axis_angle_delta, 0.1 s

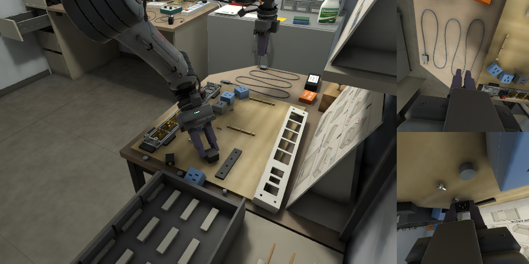R 332 -170 33, 61 -35 -71, 50 87 0, 31. L 301 298 143, 0 0 -100, 0 -100 0, 10. Base. Camera 594 -638 531, -41 66 -63, 86 51 -3

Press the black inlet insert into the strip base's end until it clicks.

right position: 0.0 -0.1 1.3; rotation: -0.17 0.97 -0.19 0.1; gripper: 0.0
left position: 0.0 -0.1 0.0; gripper: 1.0
base: 0.0 0.0 0.0
